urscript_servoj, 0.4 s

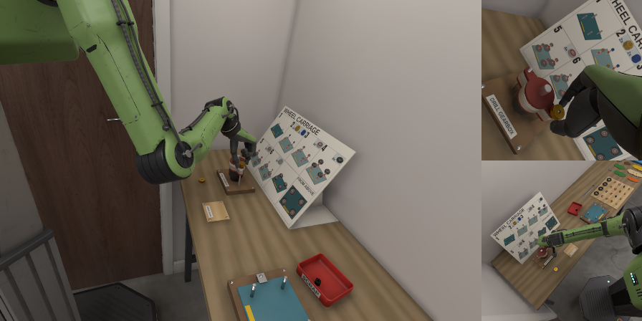R joints -6 28 109 -74 31, 435 -366 115, -8 -18 -98, 91 -41 0, 15, tips 15 26 125, 15 68 125, 6 43 74, -10 40 66. Torso joints 902. Base. Camera -287 -607 533, 83 29 -47, 38 -92 12
servoj([-0.1064, 0.4936, 1.8947, -1.2970, 0.5339])
rq_move(216)
set_thumb([0.015, 0.026, 0.125])
set_index([0.015, 0.068, 0.125])
set_middle([0.006, 0.043, 0.074])
set_ring([-0.010, 0.040, 0.066])
set_torso([0.902])
set_base([0.000, 0.000, 0.0000])

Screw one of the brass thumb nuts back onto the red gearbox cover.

servoj([-0.1019, 0.4868, 1.8911, -1.2804, 0.4624])
rq_move(221)
set_thumb([0.015, 0.029, 0.125])
set_index([0.015, 0.066, 0.125])
set_base([0.000, 0.000, -0.0003])
